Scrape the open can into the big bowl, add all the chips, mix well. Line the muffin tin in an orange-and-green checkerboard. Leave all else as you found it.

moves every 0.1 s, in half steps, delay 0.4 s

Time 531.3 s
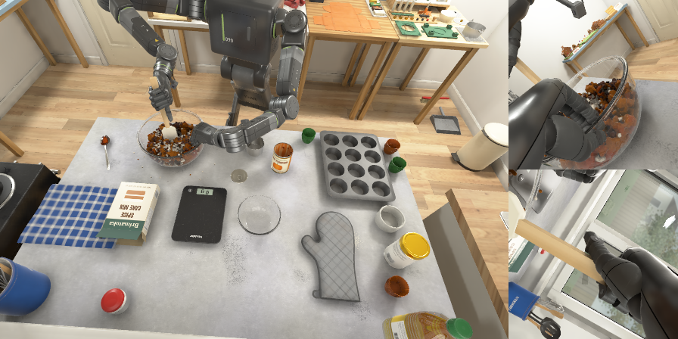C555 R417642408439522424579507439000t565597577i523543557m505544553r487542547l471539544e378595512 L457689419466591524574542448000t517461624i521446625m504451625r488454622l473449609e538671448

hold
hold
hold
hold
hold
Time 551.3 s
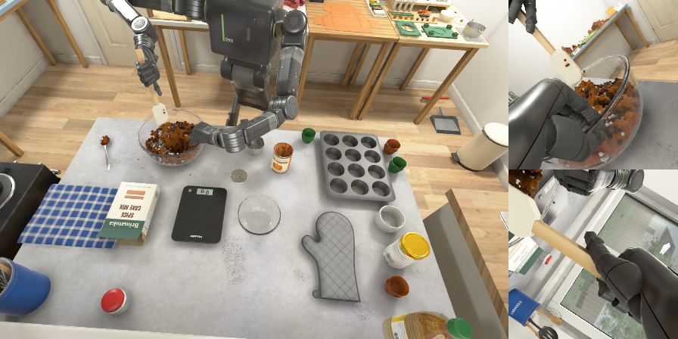C555 R403640433449528419586516451000t565597576i523545559m506545553r488542547l472538544e362610546 L457689419466591524574542448000t516461623i521446625m506450625r487453622l473447609e538671448

R512548490487500490500e498548484 Lm500512493r501502499
R517534488484500488500 Lm501511494
R518520484481500485500
R521512478478500482500 Lm502508495
R530506465478500482500 Lm503506497r500501499
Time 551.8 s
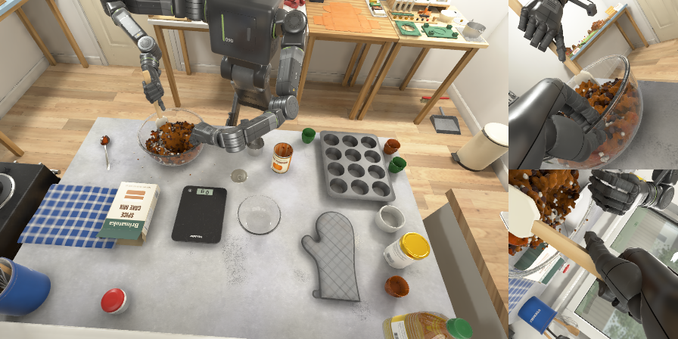C555 R404661432448529420585519452000t565597577i523545559m506545553r488542547l472538544e362621540 L457689419466591524574542448000t517461624i521446625m504451625r487453622l473447609e538671448

R542504452481502485500 Lm502507496
R548494443487510488500 Lm500510494
R546478445491522492500
R542446452497530494500e537482406 Lm502508496
R536414459501532499500e538448410 Lt495465481m503506496
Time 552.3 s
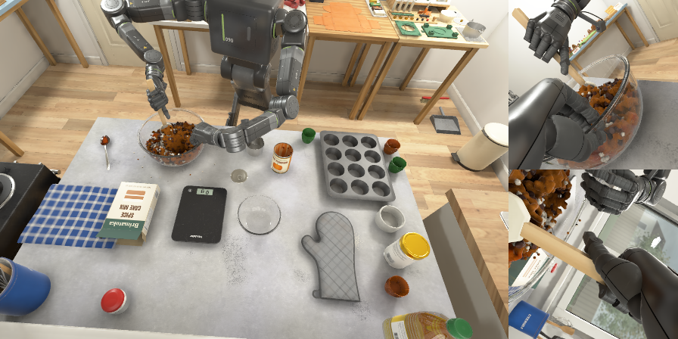C555 R409664426451524416587503450000t566596577i522543557m505544553r487542547l471539544e363631534 L457689419466591524575541448000t517462624i521447625m505451625r488453622l473447609e538671448

R531392464504532501500 Le496502502
R527394471506530503500 Lm501509494
R519418482501522501500 Lm500511494
hold
Li498522488m502509495
